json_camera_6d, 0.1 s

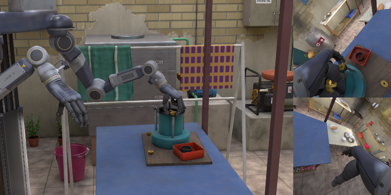R -251 78 1288, 0 97 26, 88 12 -46, 96, tips 15 -12 123, 21 106 124, 4 106 125, -13 107 122, -28 104 102. L 124 73 1817, 0 97 25, -98 -5 20, 34, tips 12 -20 125, 24 -70 126, 6 -69 125, -10 -40 65, -22 -40 57. Base. Camera 735, -1 -97 -26
{"right": {"position": [-0.251, 0.078, 1.288], "rotation": [0.475, -0.228, 0.850, 0.880, 0.119, -0.460], "gripper": 0.096, "thumb": [0.015, -0.012, 0.123], "index": [0.021, 0.106, 0.124], "middle": [0.004, 0.106, 0.125], "ring": [-0.013, 0.107, 0.122], "little": [-0.028, 0.104, 0.102]}, "left": {"position": [0.124, 0.073, 1.817], "rotation": [-0.207, 0.246, -0.947, -0.978, -0.052, 0.200], "gripper": 0.034, "thumb": [0.012, -0.020, 0.125], "index": [0.024, -0.070, 0.126], "middle": [0.006, -0.069, 0.125], "ring": [-0.010, -0.040, 0.065], "little": [-0.022, -0.040, 0.057]}, "base": [0.000, 0.000, 0.000]}

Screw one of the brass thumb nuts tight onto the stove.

{"right": {"position": [-0.251, 0.077, 1.289], "rotation": [0.475, -0.228, 0.850, 0.880, 0.118, -0.461], "gripper": 0.096, "thumb": [0.015, -0.012, 0.123], "index": [0.021, 0.106, 0.124], "middle": [0.004, 0.106, 0.125], "ring": [-0.013, 0.107, 0.122], "little": [-0.028, 0.104, 0.102]}, "left": {"position": [0.125, 0.072, 1.817], "rotation": [0.260, 0.248, -0.933, -0.966, 0.071, -0.250], "gripper": 0.032, "thumb": [0.015, -0.023, 0.125], "index": [0.024, -0.070, 0.126], "middle": [0.006, -0.069, 0.125], "ring": [-0.010, -0.040, 0.066], "little": [-0.022, -0.040, 0.059]}, "base": [0.000, 0.000, 0.000]}
